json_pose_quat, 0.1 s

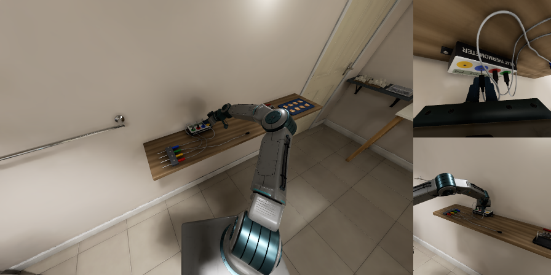R 772 53 74, 43 61 -67, -82 57 -1, 11. Base. Camera 5 139 685, 71 -9 -70, -13 -99 0
{"arm": {"position": [0.772, 0.053, 0.074], "rotation": [0.361, -0.427, 0.808, 0.185], "gripper": 0.011}, "base": [0.000, 0.000, 0.000]}

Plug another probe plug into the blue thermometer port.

{"arm": {"position": [0.771, 0.053, 0.069], "gripper": 0.000}}
